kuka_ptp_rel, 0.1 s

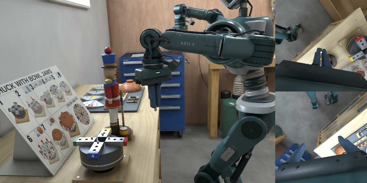R joints 116 34 -90 104 -66 98 -108, 402 -108 283, 0 0 -100, 0 100 0, 110. L joints 91 128 -82 108 93 -99 -44, 147 600 160, -1 -1 -100, 42 91 -2, 6. Torso joints 409. Base. Camera -249 1217 403, 58 -77 -26, -81 -59 -6

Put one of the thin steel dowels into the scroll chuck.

L: PTP_REL {A1 -0.52, A2 -2.51, A3 0.25, A4 -6.50, A5 -0.27, A6 0.29, A7 -2.65}
L: GRIP(0.0)
